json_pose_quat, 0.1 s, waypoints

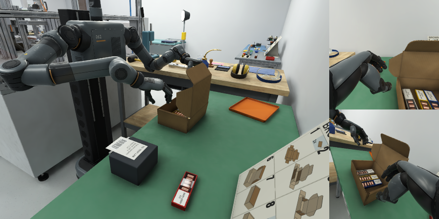R 547 -117 963, 4 40 -92, 75 60 29, 44, tips 17 16 124, 26 77 125, 6 77 125, -15 78 121. L 585 202 999, 42 -53 -74, -90 -37 -25, 42, tips 16 -18 123, 26 -76 125, 6 -76 125, -15 -77 121. Base. Camera 948 -728 1275, -47 76 -44, 84 54 3
{"right": {"position": [0.547, -0.117, 0.963], "rotation": [0.065, -0.405, -0.892, -0.192], "gripper": 0.044, "thumb": [0.017, 0.016, 0.124], "index": [0.026, 0.077, 0.125], "middle": [0.006, 0.077, 0.125], "ring": [-0.015, 0.078, 0.121]}, "left": {"position": [0.585, 0.202, 0.999], "rotation": [0.092, 0.748, -0.555, 0.352], "gripper": 0.042, "thumb": [0.016, -0.018, 0.123], "index": [0.026, -0.076, 0.125], "middle": [0.006, -0.076, 0.125], "ring": [-0.015, -0.077, 0.121]}, "base": [0.000, 0.000, 0.000]}

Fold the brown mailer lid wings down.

{"right": {"position": [0.544, -0.135, 0.980], "rotation": [0.098, -0.555, -0.777, -0.280], "thumb": [0.017, 0.017, 0.123], "index": [0.027, 0.077, 0.125], "ring": [-0.016, 0.077, 0.121]}, "left": {"position": [0.626, 0.218, 1.004], "rotation": [0.190, 0.772, -0.468, 0.387], "gripper": 0.044, "thumb": [0.016, -0.017, 0.123], "index": [0.026, -0.077, 0.125], "middle": [0.006, -0.076, 0.124]}, "base": [0.000, 0.000, 0.001]}
